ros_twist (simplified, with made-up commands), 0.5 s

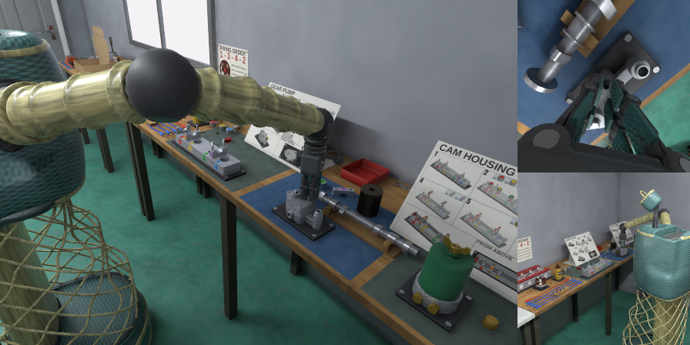R 801 -482 94, 1 0 -100, -77 -64 0, 14. Base. Camera 276 -1153 641, 40 77 -49, 90 -45 2

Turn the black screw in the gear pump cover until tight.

twist: {linear: {x: 0.006, y: 0.003, z: 0.000}, angular: {x: 0.00, y: 0.00, z: -0.66}}
gripper: {position: 0.000}
cmd_vel: {linear: {x: 0.000, y: 0.000}, angular: {z: 0.000}}
